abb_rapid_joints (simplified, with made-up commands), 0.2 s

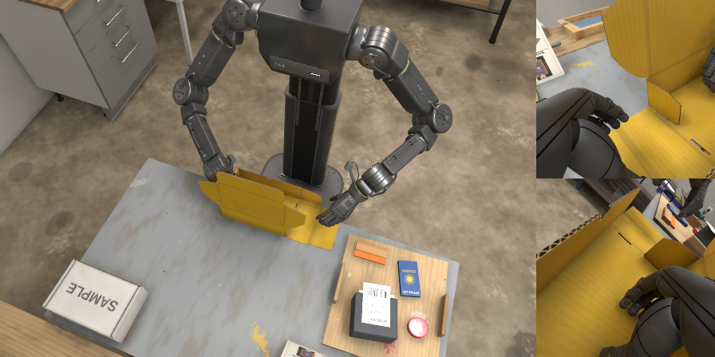R joints 35 29 -59 87 72 -59 -50, 451 -44 875, 1 0 -100, 4 100 0, 44, tips 12 11 105, 18 68 105, 4 68 105, -10 68 102, -23 70 92. L joints -7 48 -11 115 63 -50 18, 419 212 949, -10 -49 -87, -98 21 0, 71, tips 13 2 105, 18 -81 106, 4 -81 105, -11 -81 102, -23 -80 90. Torso joints 856. Base. Camera 1042 275 2109, -49 -20 -85, -37 93 -1
T_ROB_R: MoveAbsJ [35.4,29.0,-59.0,86.8,71.9,-58.7,-50.2], v10, fine, tool0;
T_ROB_R: g_MoveTo 43.9;
T_ROB_R: Set_thumb [12.5,11.0,104.8];
T_ROB_R: Set_index [17.6,67.5,105.3];
T_ROB_R: Set_middle [3.5,67.5,105.2];
T_ROB_R: Set_ring [-10.0,67.6,101.8];
T_ROB_R: Set_little [-22.6,70.0,91.7];
T_ROB_L: MoveAbsJ [-6.8,48.4,-11.5,115.1,63.1,-49.5,17.7], v10, fine, tool0;
T_ROB_L: g_MoveTo 70.6;
T_ROB_L: Set_thumb [12.7,2.3,105.0];
T_ROB_L: Set_index [17.9,-80.6,105.7];
T_ROB_L: Set_middle [3.7,-81.1,105.4];
T_ROB_L: Set_ring [-10.5,-80.9,102.0];
T_ROB_L: Set_little [-23.2,-80.4,89.6];
Set_torso [855.8];
Set_base [0.0,0.0,0.0];

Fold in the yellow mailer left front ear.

T_ROB_R: MoveAbsJ [35.0,28.7,-59.3,85.6,71.7,-58.4,-50.8], v30, fine, tool0;
T_ROB_R: g_MoveTo 46.0;
T_ROB_R: Set_thumb [13.3,9.5,104.4];
T_ROB_R: Set_index [16.7,66.5,105.6];
T_ROB_R: Set_middle [3.4,69.4,106.1];
T_ROB_R: Set_little [-22.7,70.1,91.6];
T_ROB_L: MoveAbsJ [-25.3,46.3,-3.7,131.3,42.7,-49.3,31.2], v400, fine, tool0;
T_ROB_L: Set_thumb [12.2,3.1,104.2];
T_ROB_L: Set_middle [3.8,-81.2,105.4];
T_ROB_L: Set_ring [-10.4,-81.1,101.7];
T_ROB_L: Set_little [-23.3,-81.7,89.5];
Set_base [0.0,-0.1,0.0];
